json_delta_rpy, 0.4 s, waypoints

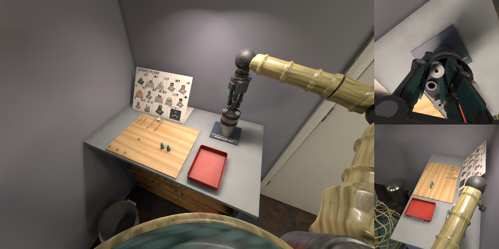R 706 -415 1077, 0 0 -100, -100 -8 0, 22. Base. Head -13 43. Camera 132 -20 1524, 71 -16 -68, -23 -97 0

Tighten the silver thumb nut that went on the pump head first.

{"arm": {"position": {"x": -0.5, "y": 0.5, "z": 1.0}, "rotation": {"roll": 0.0, "pitch": 0.1, "yaw": -0.5}, "grip": 0.29}}
